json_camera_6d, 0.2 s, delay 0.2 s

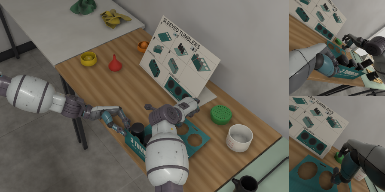R 193 90 1334, 26 46 85, 70 -69 17, 28, tips 24 25 133, 25 91 136, 9 54 92. L -80 148 1284, 62 74 -26, -72 42 -55, 0, tips 21 -49 153, 26 -64 153, 6 -66 154. Base. Camera 1125, 0 -68 -73
{"right": {"position": [0.193, 0.090, 1.334], "rotation": [-0.666, -0.549, 0.505, 0.700, -0.695, 0.166], "gripper": 0.028, "thumb": [0.024, 0.025, 0.133], "index": [0.025, 0.091, 0.136], "middle": [0.009, 0.054, 0.092]}, "left": {"position": [-0.080, 0.148, 1.284], "rotation": [0.300, -0.532, -0.792, -0.722, 0.416, -0.553], "gripper": 0.000, "thumb": [0.021, -0.049, 0.153], "index": [0.026, -0.064, 0.153], "middle": [0.006, -0.066, 0.154]}, "base": [0.000, 0.000, 0.000]}

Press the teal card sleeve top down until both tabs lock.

{"right": {"position": [0.201, 0.106, 1.362], "rotation": [-0.665, -0.552, 0.503, 0.746, -0.527, 0.407], "gripper": 0.028, "thumb": [0.024, 0.024, 0.133], "index": [0.025, 0.091, 0.135], "middle": [0.009, 0.054, 0.092]}, "left": {"position": [-0.081, 0.151, 1.288], "rotation": [0.307, -0.529, -0.791, -0.720, 0.414, -0.557], "gripper": 0.000, "thumb": [0.026, -0.083, 0.137], "index": [0.029, -0.047, 0.145], "middle": [0.007, -0.053, 0.147]}, "base": [0.000, 0.000, 0.000]}
